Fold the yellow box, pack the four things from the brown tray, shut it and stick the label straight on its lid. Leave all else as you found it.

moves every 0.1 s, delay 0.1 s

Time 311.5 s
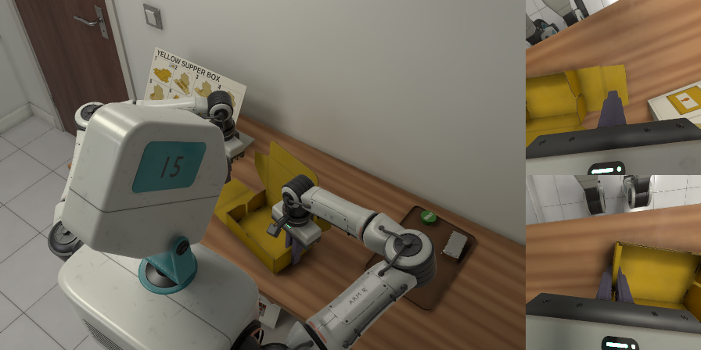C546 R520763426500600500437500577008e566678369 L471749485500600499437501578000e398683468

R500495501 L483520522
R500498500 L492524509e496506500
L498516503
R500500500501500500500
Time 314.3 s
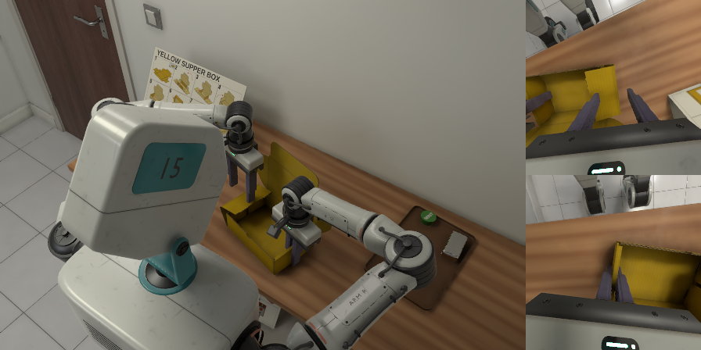C546 R520764426500600500437500577008e566679369 L487746467499600501436499577065e412679467

L508519491
L503516497500500500470
R500502500 L500515500
L499518501500500500496
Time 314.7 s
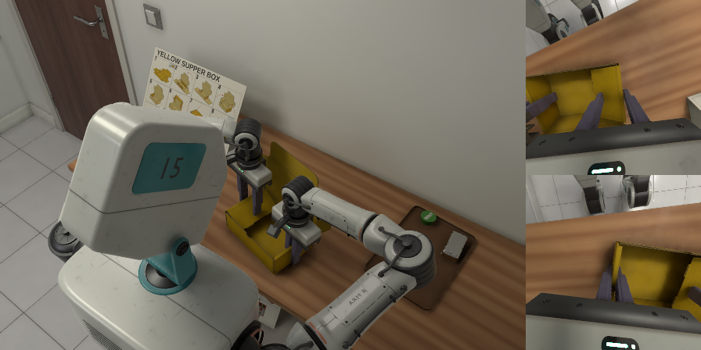C546 R519764426500600500437500577008e566679369 L491753462500600500436500577038e416682467

L499522501
L498522501
L498518501
L499511501e501501500
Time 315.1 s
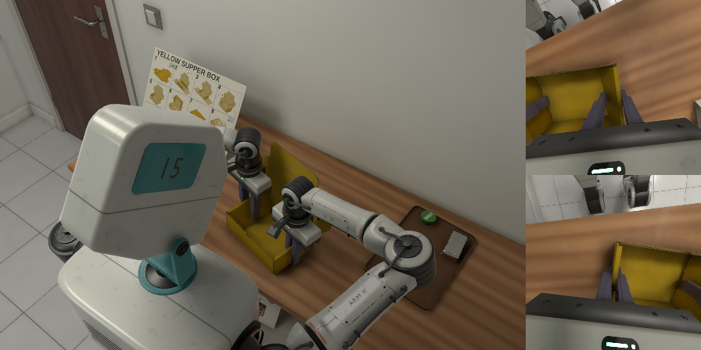C546 R519764426500600500437500577008e566679369 L491761462501600500436500577034e416686468

L499506501
L499502502500500501466
L496501505
L494500508
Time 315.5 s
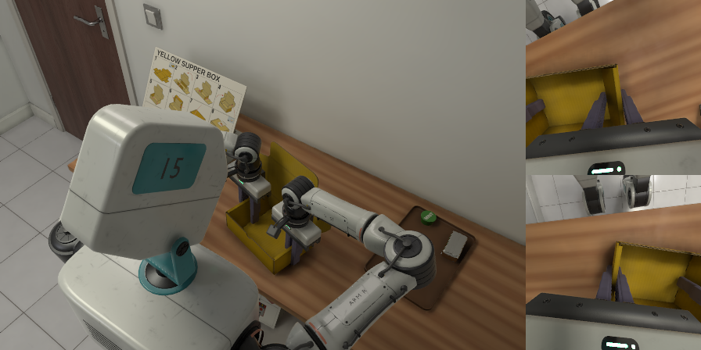C546 R519764426500600500437500577008e566679369 L490764462500600500436500577034e416686468

L495500506
hold
L501500500
R500502500500500500500
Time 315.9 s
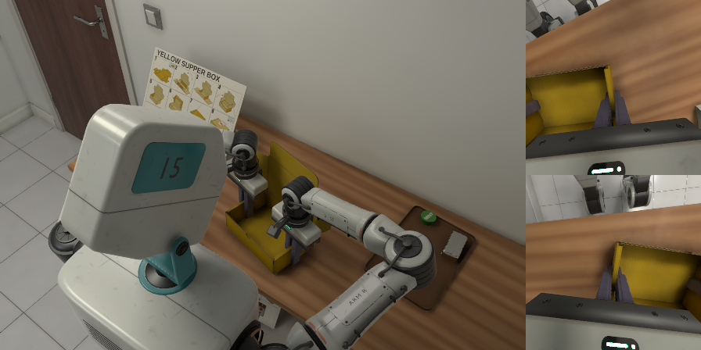C546 R519764426500600500436500577008e566679369 L489764464500600500436500577008e414687468

hold
hold
L501506500500500500504
L500511500
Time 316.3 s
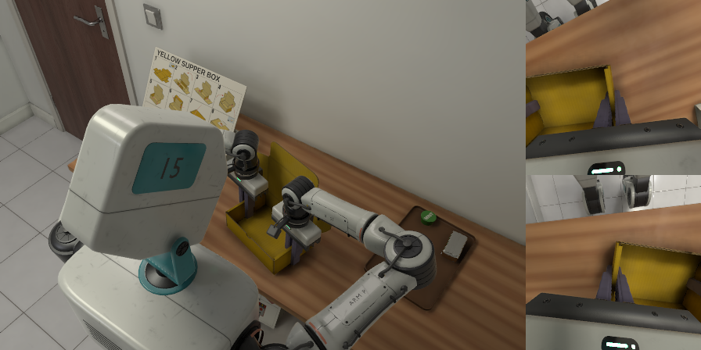C546 R519764426500600500437499577008e566679369 L489764464500600500437500577008e414686468

R500502500 L500516500
L500521500
L500521500500499500504
L499521500
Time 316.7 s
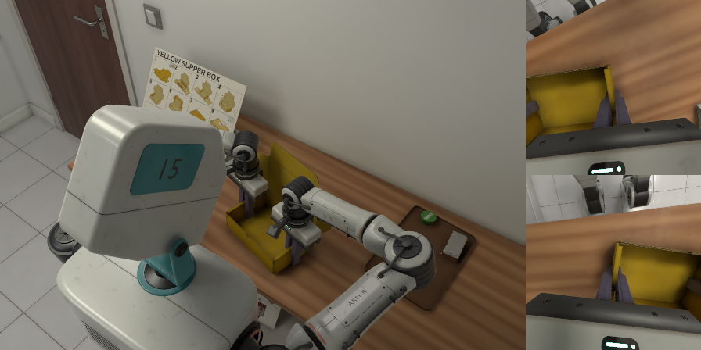C546 R519764426500600500437500577008e566680369 L489765464500600501437499578008e415687468

hold
hold
R500501500500499500516 L499520500500499500516
R500500500 L499519500
R499498502 L502518496
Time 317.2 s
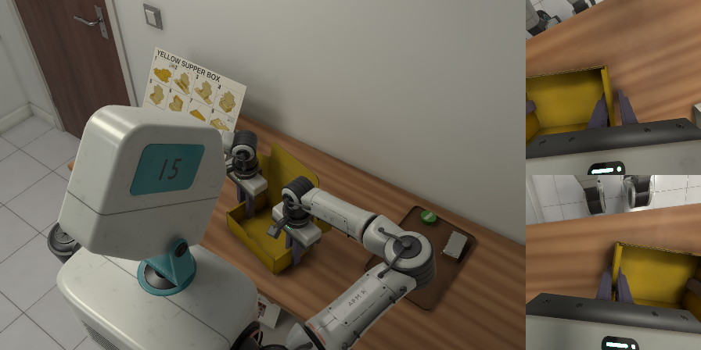C546 R520764425500600500437500577008e566680369 L488765465500600501436499577022e414687468

R499495502e498493500 L502514496
R501485501 L500502497
R503473500 L499486498
R506461498 L499464500
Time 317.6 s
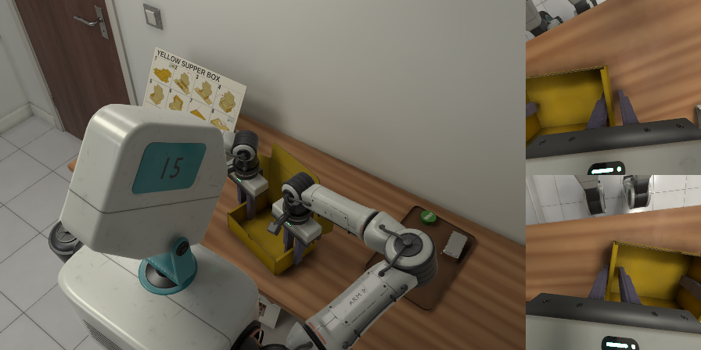C546 R520760426500600500436500577024e566677369 L489764464499600500436500577024e414687468

R512458495501500499500 L497450502500500499476
R527474491503499497500 L488455508498500498500
R543493487504498495534 L477464515495500497500
R550502486504498494500e518501463 L469471520493500495500e461494499
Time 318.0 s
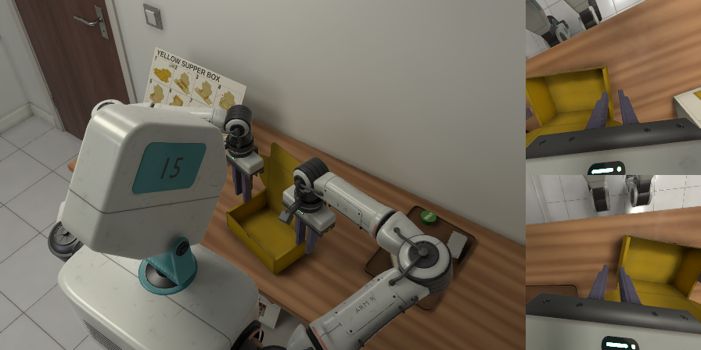C546 R529746423503600504435499576024e569671361 L485745467502600498436503577024e410680467

R551504488505497494500e516503463 L464475523493500495500
R552504492506497493500e514506465 L463477524493500495500
R553503497506497493500e511508470 L464478523493500495500
R553502503506497493500e508508476 L469481520494500496500
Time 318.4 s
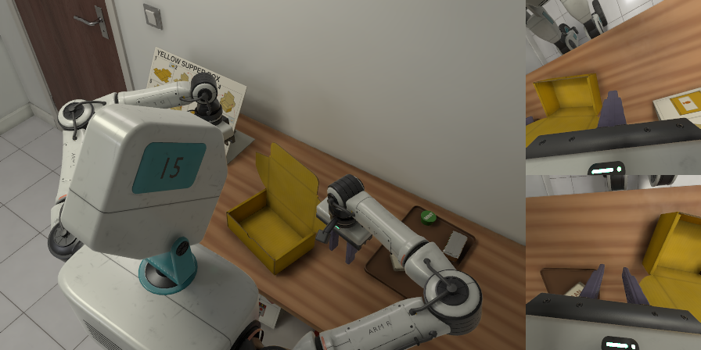C546 R552747419512598513432498573053e576673344 L469733477511599487437517576000e392679466

R553503510507497492500 L476485516495500497500
R551502518507497492500 L487492509
R548501524507497492500
R545501529506498493500 L501501500500500500500
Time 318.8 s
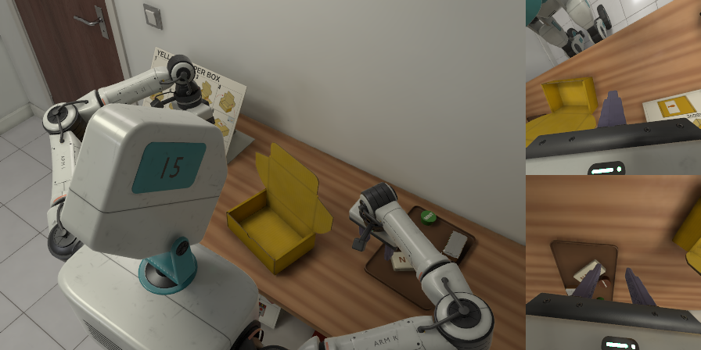C546 R575748425521595524428498569058e579677336 L460727482515597482438524575000e384680464

R541500534506498494500
R538499538506497494500e497504520 L500501500
R536499539506498494500e495502524
R537499539505498495500 L500500500
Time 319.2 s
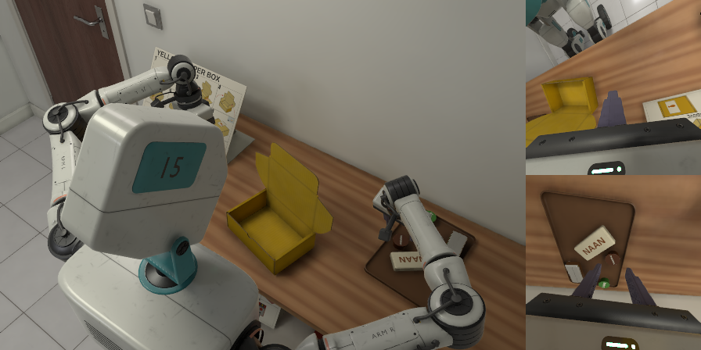C546 R593748440528590533425499567058e579679342 L460728482516597481438524575000e384680464

R538499537503498496500
R541500532503499497500
R540503526
R529511517502500499500
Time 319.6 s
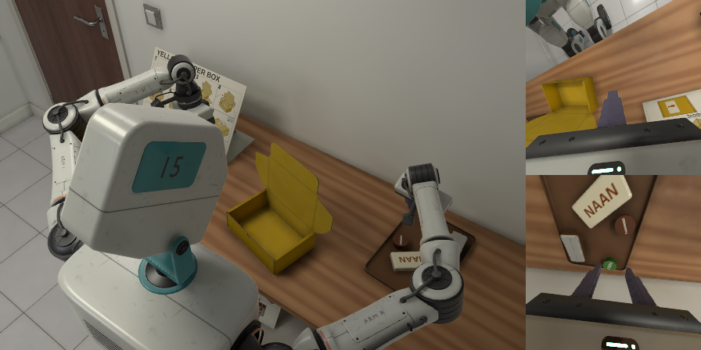C546 R611748455532587537424500565058e575683355 L460728482515597482438524575000e384680464

R515519509
R506514504
R501506502
hold
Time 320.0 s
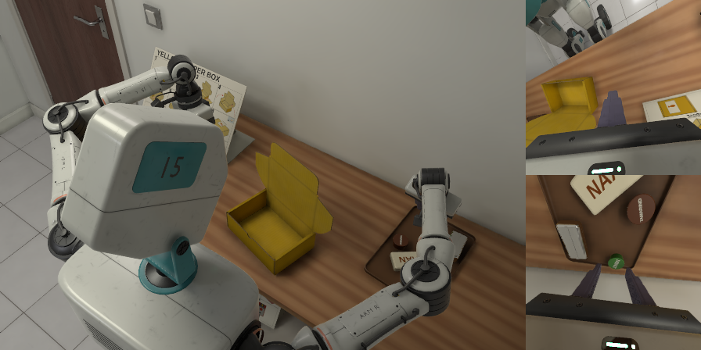C546 R618754458532587538424500565058e573689361 L461728482515597482438524575000e384680464

hold
hold
hold
R499505503
R498511505
